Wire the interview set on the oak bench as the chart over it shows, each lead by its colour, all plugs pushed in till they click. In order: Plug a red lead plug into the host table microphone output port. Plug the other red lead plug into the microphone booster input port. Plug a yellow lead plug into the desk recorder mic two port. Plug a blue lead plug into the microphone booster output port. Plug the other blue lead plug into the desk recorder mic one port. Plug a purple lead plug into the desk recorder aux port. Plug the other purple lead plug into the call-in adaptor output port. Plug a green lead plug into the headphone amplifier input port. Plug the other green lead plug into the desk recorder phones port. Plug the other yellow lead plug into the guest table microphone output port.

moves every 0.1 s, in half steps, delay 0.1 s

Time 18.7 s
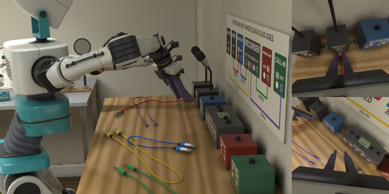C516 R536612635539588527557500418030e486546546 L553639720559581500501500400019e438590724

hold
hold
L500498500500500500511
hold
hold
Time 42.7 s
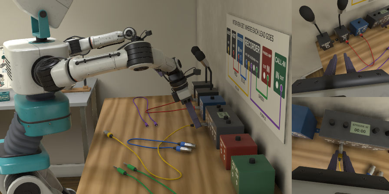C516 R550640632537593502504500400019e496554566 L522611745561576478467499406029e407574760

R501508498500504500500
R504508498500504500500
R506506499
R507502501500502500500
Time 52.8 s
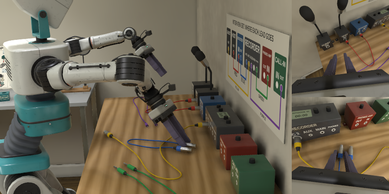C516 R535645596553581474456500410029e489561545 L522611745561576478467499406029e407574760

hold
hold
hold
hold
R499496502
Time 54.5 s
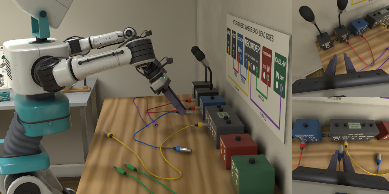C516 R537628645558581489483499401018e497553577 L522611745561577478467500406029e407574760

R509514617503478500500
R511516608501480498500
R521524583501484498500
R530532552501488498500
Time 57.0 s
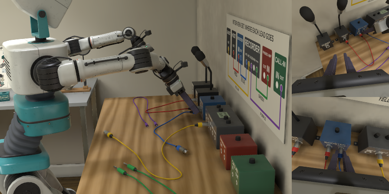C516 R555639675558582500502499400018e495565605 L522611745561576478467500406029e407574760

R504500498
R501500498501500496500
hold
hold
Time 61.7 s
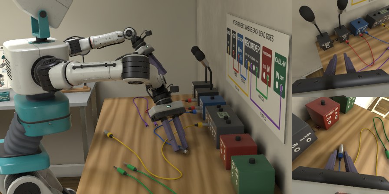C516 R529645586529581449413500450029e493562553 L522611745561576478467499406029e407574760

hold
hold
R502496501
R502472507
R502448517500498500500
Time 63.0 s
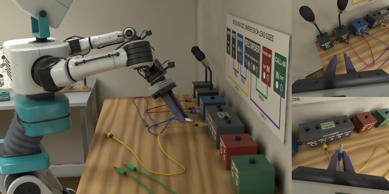C516 R536629621554581475459499409019e496553566 L522611745561576478467500406029e407573760

R527528598503446500500e507514523
R534536563503464500500e505514519
R539538531503480500500
R537536509
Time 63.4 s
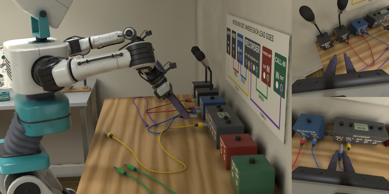C516 R542634643559581499499499400019e497555573 L522611745561576478467500406029e407574760

R524524499
hold
R501502498
hold
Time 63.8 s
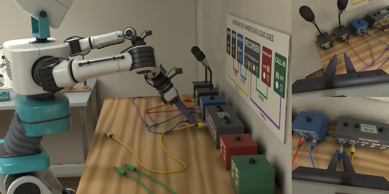C516 R547639644559581501502500400019e498558573 L522611745561576478467500406029e407574760

hold
hold
R513498500
R524498499499500502500
R521500499
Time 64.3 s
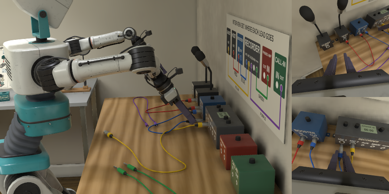C516 R548639644559581501502500400019e498559574 L522611745561576478467499406029e407574760

R514500501
R514498501
R517498501
R521500499501500498500
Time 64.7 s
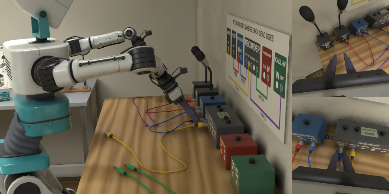C516 R552639644558581501502500400019e498559574 L522611745561576478467500406029e407574760

R524500499
R527500498
R531500499
R527500498
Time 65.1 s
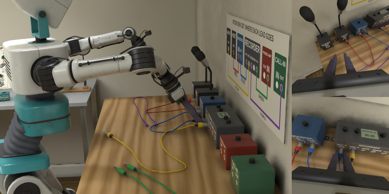C516 R554639644557582501502500400019e498560575 L522611745561576478467500406029e407574760

R521500499
R516500500
R508500499
R503500500
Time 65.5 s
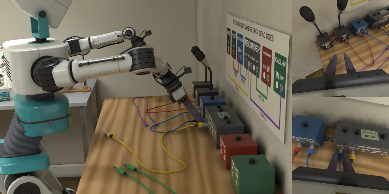C516 R555639644557582501502500400019e498560575 L522611745561576478467500406029e407574760

R501500498
hold
hold
R502500501498500499510
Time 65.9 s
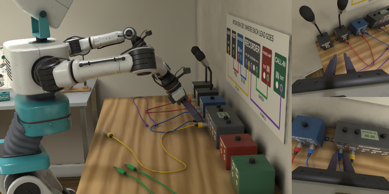C516 R555639644558581502502500400018e498560574 L522611745561576478467499406029e407574760

hold
hold
R500500500
R490488500
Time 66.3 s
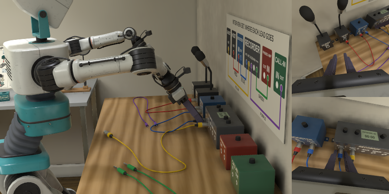C516 R555639644558581501502500400028e498560575 L522611745561576478467499406029e407574760

R476468498
R459450503502506501500e494466498
R446444510502518501500
R434454524500536503500
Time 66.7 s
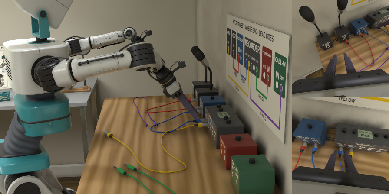C516 R548631645558581500499501400028e497556573 L522611745561576478467500406029e407574760

R429472541499558504500
R426488551499574504500
R424500554501578506500
R422506556502578504500
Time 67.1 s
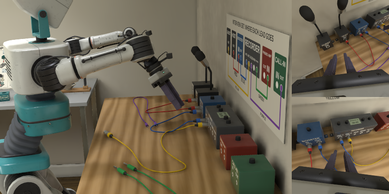C516 R533626654550583475455500411029e496553593 L522611745561576478467500406029e407574760

R419512556503578502500e459526626
R419518556503576502500e448522617
R425522555503574502500e442532605
R434524550504564501500
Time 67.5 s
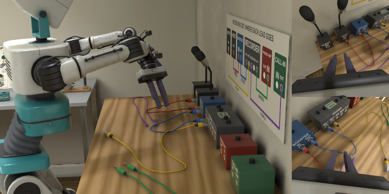C516 R515629666526585453413500451029e487558621 L522611745561576478467500406029e407574760

R450520540503548500500
R470512525503530500500
R488504511501514498500
hold
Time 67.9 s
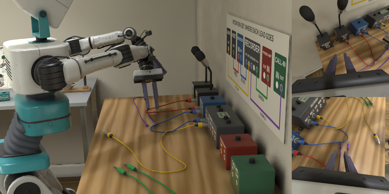C516 R505632673510586449402500481028e477566636 L522611745561576478467500406029e407573760

hold
hold
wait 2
R506516477502500501497
R510534452
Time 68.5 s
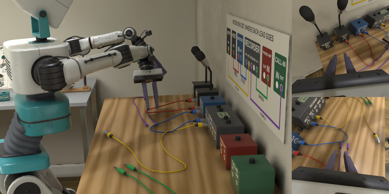C516 R506633673510586449402501482028e476566636 L522611745561576478467499406029e407574760

R512542446
R509542453e529496464
R506542464e518496474
R504536475
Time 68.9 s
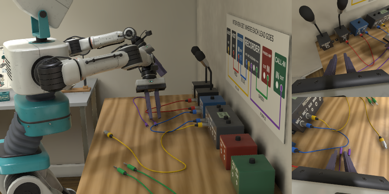C516 R508642662510586449402501482025e485566625 L522611745561576478467499406029e407574760

R501522486
hold
hold
hold
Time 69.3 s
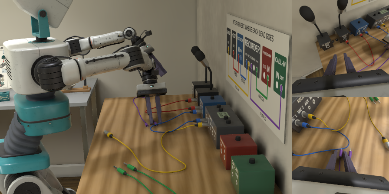C516 R508646659509586450402500482026e487566623 L522611745561576478467499406029e407573760

R500502500498500499474
hold
R500502500500500500500
hold
hold
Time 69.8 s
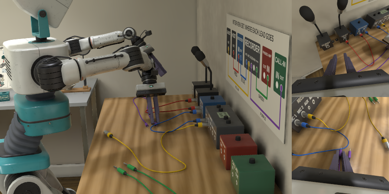C516 R508646659510586449402500482011e487567623 L522611745561576478467500406029e407573760

hold
R502498504507500501500
R500492513523500503500
R497478523526500506500
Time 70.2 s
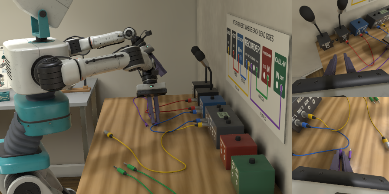C516 R508645660509587451402500482010e488566622 L522611745561576478467499406029e407573760

R493462531516500502500
R494452526497500500500
R497444513477500497500
R499454502473500496500
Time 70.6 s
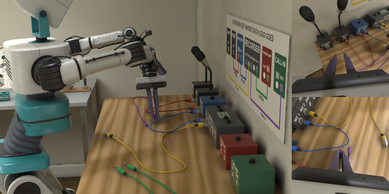C516 R507638665508592461402500482010e489561619 L522611745561576478467499406029e407573760

R498476499
hold
R501500498498500499500
hold
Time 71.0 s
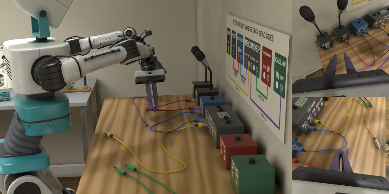C516 R507632665509586450402500482010e484561627 L522611745561576478467500406029e407573760

hold
hold
hold
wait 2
R516494480500482500500e512472476
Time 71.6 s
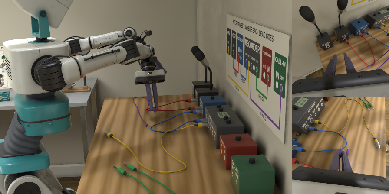C516 R507632665510586449402500482010e483561628 L522611745561576478467499406029e407573760

R535490456500464500500e526452449
R551486433500446500500
R562486419500432500500
R567488413499426502500
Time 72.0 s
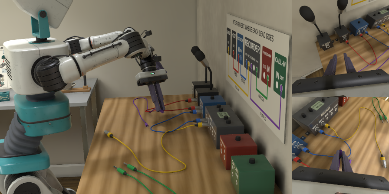C516 R516630654526585455413501452010e488552617 L522611745561576478467499406029e407574760

R568492411497424500500e528474359
R567498413498424499500
R566506414498424499500
R562512416497426500500
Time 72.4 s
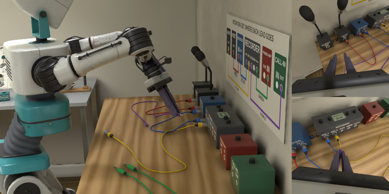C516 R531629635547585476454501411010e495546585 L522611745561576478467499406029e407574760

R558518424498430499500
R555526444498448499500
R552532464498468499500
R547536483498484499500e500536474
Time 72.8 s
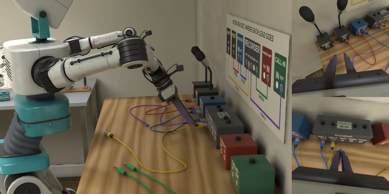C516 R544633621553585498497500400010e491550555 L522611745561576478467500406029e407574760

R539532496e508540493
R523520500
R507508501
hold
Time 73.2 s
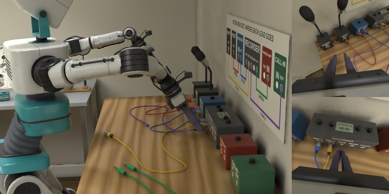C516 R551639620554584501502500400010e492556552 L522611745561576478467500406029e407573760

hold
hold
R508498499500500503500
R517496498501500506500
R516498500
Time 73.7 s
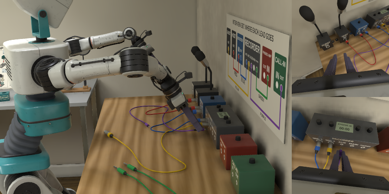C516 R551639620553585501502500400010e492556553 L522611745561576478467499406029e407574760

R513500500
R516500500
R523498500
R531500499
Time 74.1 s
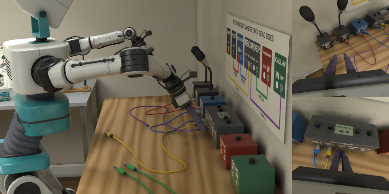C516 R554639620551586501502500400010e492557553 L522611745561576478467500406029e407574760

R531498499
R531498499
hold
R511500499
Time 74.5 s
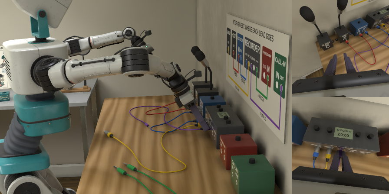C516 R557639620550587501502500400010e493557555 L522611745561576478467500406029e407573760

R504500498
R500500500
R497500500
hold
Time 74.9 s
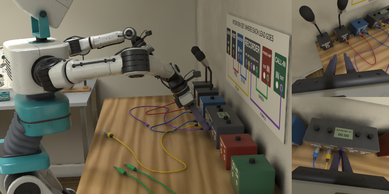C516 R557639620552586501502500400010e493557554 L522611745561576478467499406029e407574760

hold
R497500500500500500516
hold
hold
hold
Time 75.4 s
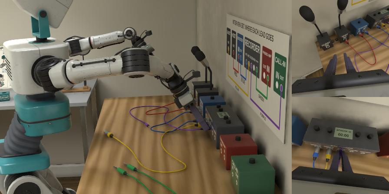C516 R557639620552585501501500400010e493557554 L522611745561576478467499406029e407574760

hold
hold
R493488499 L484498498502506501500
R478466498 L454496497502518501500
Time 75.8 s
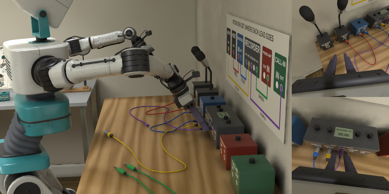C516 R557639620552585501501500400026e493557554 L522611745560577478466500406029e407574760

R461448507500506500500 L421494496500532500500
R446442523500514500500e497466513 L393494493500542500500
R434452544500528497500e509460553 L375498493500550503500
R423470564500544497500e521466599 L367500491500554503500
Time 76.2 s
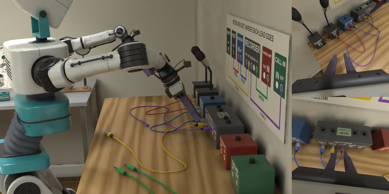C516 R547628623553585497494500400026e492552553 L503610744553577465444501417029e396575764

R418484578498554499500e523476634 L365506492499554502500
R414492582497556498500e515486651 L365512492499554502500
R411498583498556496500e501496652 L365520492500554503500
R409506581498556496500 L367526494500552503500
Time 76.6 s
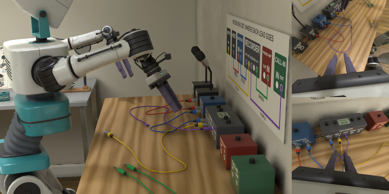C516 R529624640549584476456500410026e495547579 L474612742535578448416501446029e379576768

R411512583498556499500 L370532496500552503500
R411520583498556499500e459516644 L373536496500550503500
R412528581497554498500e444516637 L390532497500542503500
R415528578497552498500e433524628 L417524498500532503500
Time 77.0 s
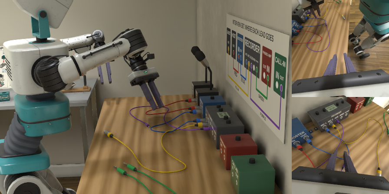C516 R509627657536582455422500437026e490550612 L446618741513578439402501479029e365577768

R425528568498544499500 L452516500500522503500
R445520553500532497500 L480508499
R467514532501520498500
R486506514
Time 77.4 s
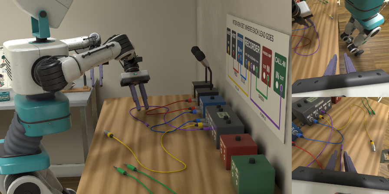C516 R494633671522580445407500463026e477557634 L437621741505579439400500492029e360576768

R496502505502502501500
hold
R502500501500500500500
hold
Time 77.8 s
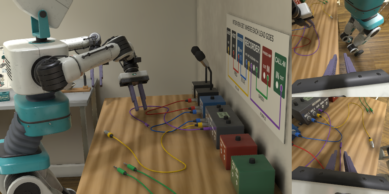C516 R493633672520581445406500465026e475559636 L437621740505579438400500492029e360576768

hold
hold
R510516475
R519532451
R522540446
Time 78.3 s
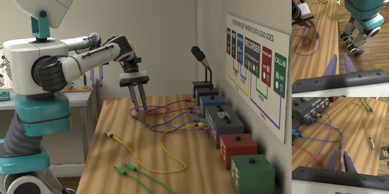C516 R494634670521581445406500465026e477559635 L437621741505579438400500492029e361576768

R519540454
R514538463 L499500502
R510534472
R504520485
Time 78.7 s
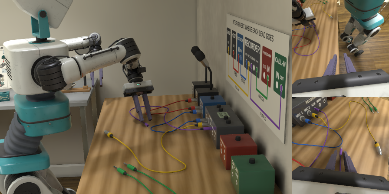C516 R498643659521581445406500465026e484560627 L437621741505579438400500492029e360576768

hold
R500502500
hold
R500502500500500500474
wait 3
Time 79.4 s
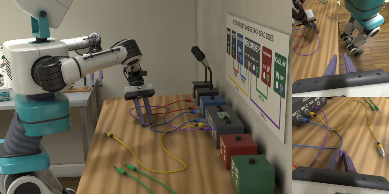C516 R499645658521581445406500465026e484561626 L437621741505579439400500492029e360576768

hold
hold
R501498498
R500476500
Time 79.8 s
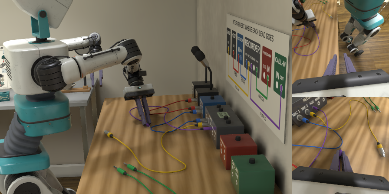C516 R499645658521581445406501465010e484561626 L437621741505579439400500492029e360576768

R500450500
R500428500
R500422500e487438494
R500430500e483442499
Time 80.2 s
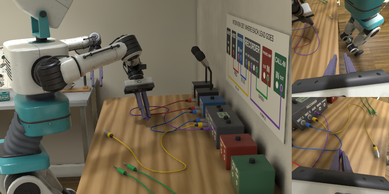C516 R499636658521581445406501465010e485555624 L437621741505579438400500492029e360576768

R499448502
R500472500
hold
hold
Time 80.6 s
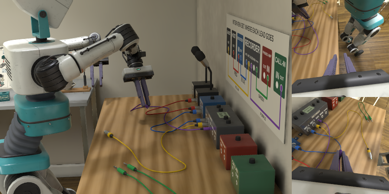C516 R499624658521581445406500465010e482546623 L437621741505579438400500492029e360576768

hold
B500500497
B500500487
B500500473
R500500497 L501500498 B500500459
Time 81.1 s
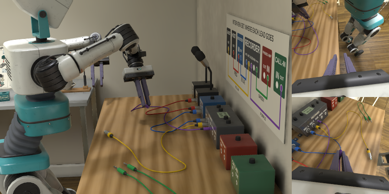C516 R499624656520581444406500467010e482546622 L439621740504579438400500493029e363576768

L502500497 B500500448
R501500498 B500500439
R501500498 B500500432
B500500428
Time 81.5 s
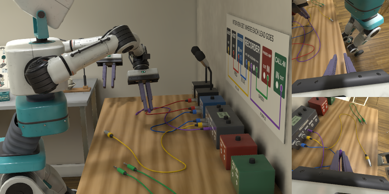C516 R502624638511581442402500481010e480546607 L455621730494579438400500509029e384576770

B500500428
B500500430
B500500435
B500500442
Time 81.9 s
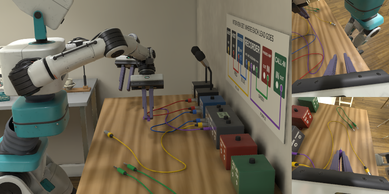C516 R500624612498581441400500503010e472546587 L475621712481579441405499530029e414576767

B500500453
B500500465
B500500479
R500500503 L500500503 B500500492
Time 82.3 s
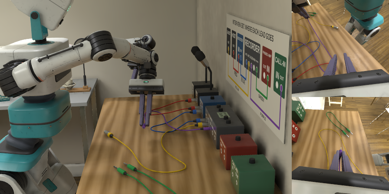C516 R496624595490581442402500518010e465546574 L486621698472579445410499544029e434576761

hold
hold
hold
hold
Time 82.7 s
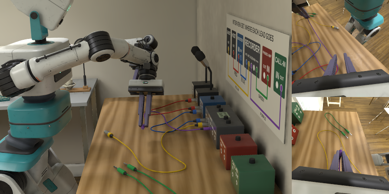C516 R496624594489581442402500519010e464546574 L487621697472579445411500545029e436576760

R513498477500486500500
R528498448500472500500
R542498421502458501500
R552496403500448500500
